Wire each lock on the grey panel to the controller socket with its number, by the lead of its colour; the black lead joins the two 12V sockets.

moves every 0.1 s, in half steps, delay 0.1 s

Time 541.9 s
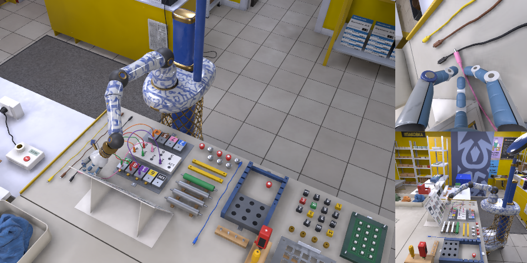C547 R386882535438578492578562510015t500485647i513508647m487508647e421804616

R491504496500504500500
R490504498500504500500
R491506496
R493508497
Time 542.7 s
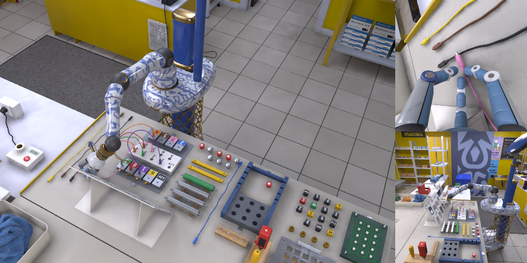C547 R382885534438578493578562508015t500485647i513508647m487508647e422808615

R502506501
R500506500
R500498500
Rm500502501
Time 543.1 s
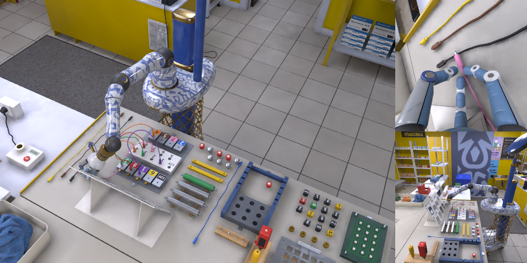C547 R382885534438578493578562508013t500485647i513506646m487506646e422808614

hold
R500500500
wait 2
R500502500t500506500i496498500m504498500
R500504500
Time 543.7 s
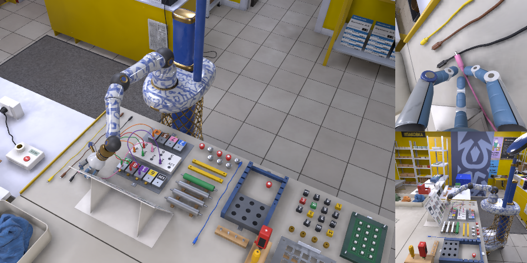C547 R382885534438578493578562508012t500486647i513507647m488507647e422808614

R500506500t500506500i495498500m505498500
Rt500506499i495498500m505498500
R499504502t500506499m504498500
R497506501t500506500i495498500m505498500
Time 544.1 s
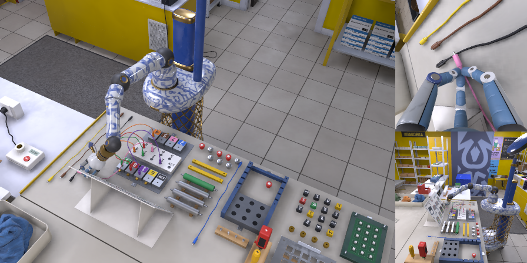C547 R383886534438578493578562508001t500493647i508503647m492503647e422808614

Rt500506500i494498500m506498500
Rt500502498i494498499m506498499
R497498501t500501498i492497499m508497499
R496488500t500510496i491497496m508497496
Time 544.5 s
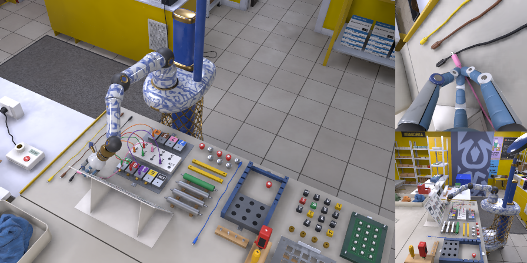C547 R383885534438578493578562508000t500491648i507502649m493502649e422808614

R497472501t500514494i487495492m512495492
R500460500t500515494i486494491m513494491
R501456498t500514493i485492490m514492490
R500460500t500514493i485491490m515491490
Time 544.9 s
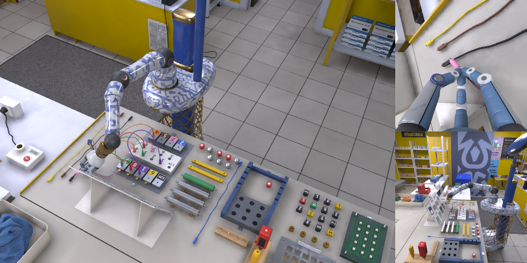C547 R382879534438578493578562508000t500495648i506504649m494504648e422803615

R500472500t500515492i484490489m516490489
Ri483489488m517489488
hold
hold
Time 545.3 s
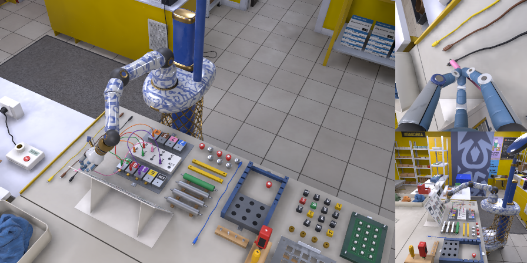C547 R382875533438578493578562508000t500495648i506504649m494505648e422801616

hold
hold
hold
hold
hold
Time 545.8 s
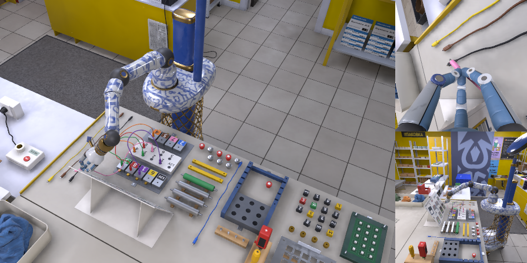C547 R382875533438578493578562508000t500495648i506504648m494505648e422801616

hold
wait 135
R500472504500502500500
R502444511501506498500e496472509
R505418526502516494500e497460514
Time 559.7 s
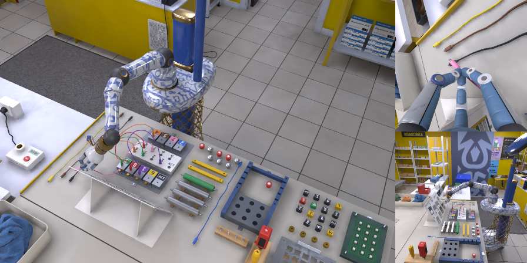C547 R382870534438578494578562506000t500495648i506504648m494505648e421798617

R508410540501528492500e498456516
R515414560500540489500
R523420580499552487500
R534430595498562484500
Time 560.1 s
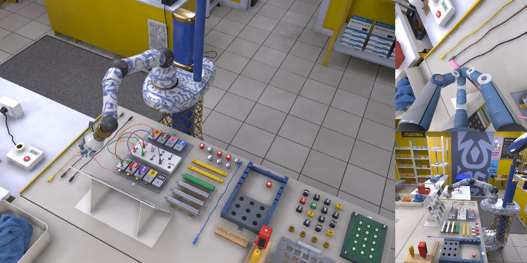C547 R385854544443582506581557490000t500495648i506504649m494504648e421791620

R544442601498568484500
R554454605495572485500e483456545
R560462605492576488500e478458551
R567472599491578490500e480458557
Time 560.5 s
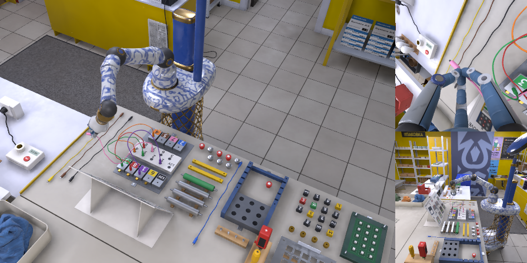C547 R395843565460588526572548450000t500495648i506504649m494504648e418779629

R578482593488578491500e483456560
R589490584486578492500e489454562
R601496578483578493500e497452563
R609498568483578495500e508448563
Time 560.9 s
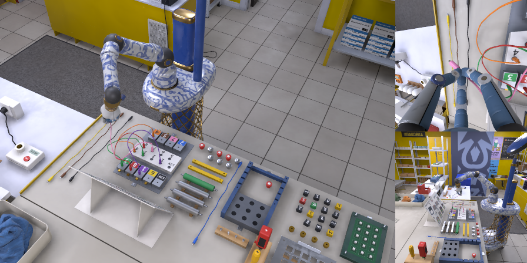C547 R415840585482593532531536412000t500495648i506504649m494504648e415767645

R612498559479578498500e519444561
R620500551478578500500e532438555
R624500540478576502500e548436547
R628500524476576506500e563436536
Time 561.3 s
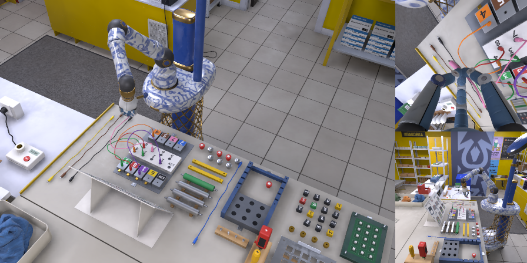C547 R437840595494597524486523404000t500495648i506504649m494504648e419757654

R627500511475576509500e579438524
R620504500471574514500e596440514
R611510490467572517500
R602518480466570521500
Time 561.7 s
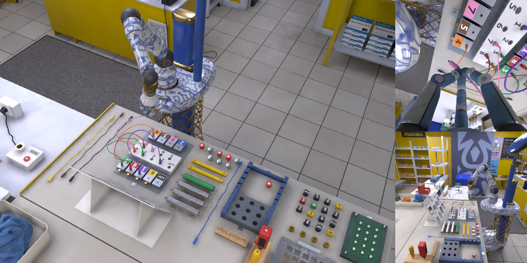C547 R464841595491599505434498425000t500495648i506504649m494504648e442741659

R596524473466568527500e599480461
R587530465465564534500e575506428
R577536462465560540500e570530398
R562548462470554544500e574554376
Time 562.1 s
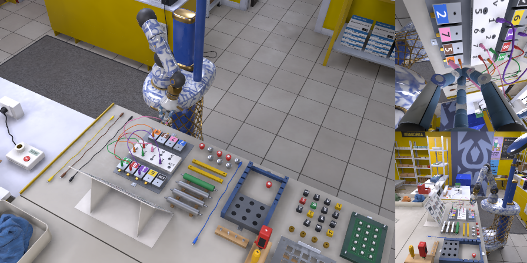C547 R481847588466594492412465467000t500495648i506504649m494505648e459742644

R549558463473546547500e584576368
R531564469480536546500
R519564479487526540500
R509554488491516529500
